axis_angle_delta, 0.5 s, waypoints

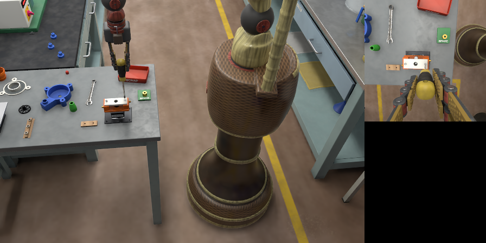R 547 175 1132, 2 -1 -100, -97 -26 -2, 31. Base. Camera 232 1213 1974, 5 -67 -74, -100 -9 2

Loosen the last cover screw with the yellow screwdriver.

position: -0.4 0.2 0.0; rotation: 0.02 0.01 -1.00 71.1; gripper: 0.0
base: 0.0 0.0 0.0
